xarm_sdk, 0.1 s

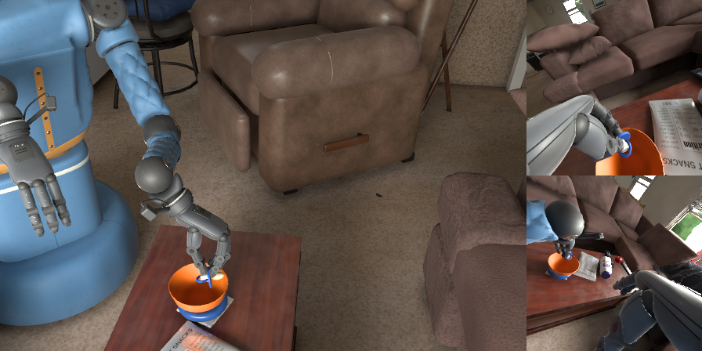R 594 -51 265, 0 0 -100, 100 0 0, 96, tips 17 -13 122, 29 106 123, 6 107 125, -18 107 121. L 782 178 120, 20 -17 -96, -58 -81 2, 0, tips 17 -36 123, 24 -53 124, 6 -52 125, -13 -48 121. Camera 1424 -167 843, -66 49 -57, 59 80 1
right.set_servo_cartesian([594.4, -50.9, 265.2, -179.9, -0.2, 90.0])
right.set_gripper_position(850)
right.move_thumb(16.8, -12.7, 121.9)
right.move_index(29.1, 106.0, 123.5)
right.move_middle(5.6, 107.0, 124.6)
right.move_ring(-18.0, 106.8, 121.1)
left.set_servo_cartesian([782.3, 177.6, 119.7, 178.9, -15.2, -35.3])
left.set_gripper_position(0)
left.move_thumb(16.8, -36.3, 123.2)
left.move_index(24.0, -53.1, 124.2)
left.move_middle(5.6, -51.8, 124.7)
left.move_ring(-12.6, -47.8, 120.6)

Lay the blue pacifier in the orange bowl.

right.set_servo_cartesian([594.5, -51.0, 265.0, -179.9, -0.1, 90.0])
left.set_servo_cartesian([771.3, 159.2, 112.0, 180.3, -15.0, -39.2])
left.move_thumb(17.8, -46.3, 120.2)
left.move_index(23.0, -47.1, 122.2)
left.move_middle(5.6, -45.8, 122.0)
left.move_ring(-13.0, -48.4, 120.6)
